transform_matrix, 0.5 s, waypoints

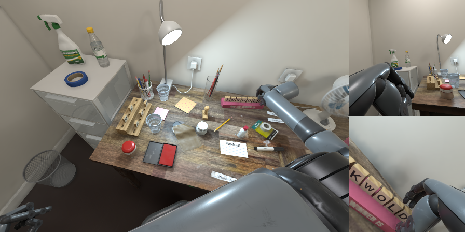R 468 -715 55, 6 -21 -98, 88 -45 15, 42, tips 17 17 124, 26 76 125, 6 76 125, -13 40 66. L 295 317 135, 42 -64 -64, -84 -1 -55, 0, tips 24 -44 81, 23 -47 124, 6 -44 75, -13 -40 67. Base. Head -22 52. Camera 120 -28 637, 57 -23 -79, -38 -93 0
right matrix: 0.472 0.880 0.055 0.468 0.867 -0.451 -0.213 -0.715 -0.163 0.148 -0.975 0.055; gripper: 0.042; thumb: 0.017 0.017 0.124; index: 0.026 0.076 0.125; middle: 0.006 0.076 0.125; ring: -0.013 0.040 0.066
left matrix: -0.343 -0.838 0.424 0.295 -0.771 -0.006 -0.637 0.317 0.536 -0.545 -0.644 0.135; gripper: 0.000; thumb: 0.024 -0.044 0.081; index: 0.023 -0.047 0.124; middle: 0.006 -0.044 0.075; ring: -0.013 -0.040 0.067
base: 0.000 0.000 0.000
head: -0.385 0.906

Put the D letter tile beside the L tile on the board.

right matrix: 0.469 0.880 0.068 0.462 0.870 -0.448 -0.208 -0.712 -0.153 0.156 -0.976 0.091
left matrix: -0.343 -0.838 0.424 0.295 -0.771 -0.006 -0.636 0.317 0.536 -0.545 -0.644 0.135; thumb: 0.024 -0.044 0.080
